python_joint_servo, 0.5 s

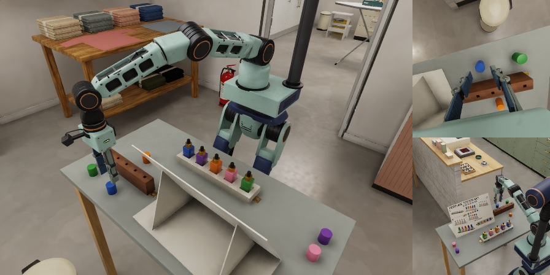R joints 2 69 -21 44 21 70 -19, 699 -120 87, -1 1 -100, 1 -100 -1, 53. Torso joints 411. Base. Camera 994 540 701, -63 -52 -58, -65 76 2
arm.servo_j([0.044, 1.209, -0.368, 0.776, 0.370, 1.216, -0.327])
arm.gripper.move(0.053)
torso.move(0.411)
base.move(0.000, 0.000, 0.000)

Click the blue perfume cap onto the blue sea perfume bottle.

arm.servo_j([0.041, 1.215, -0.364, 0.791, 0.372, 1.187, -0.329])
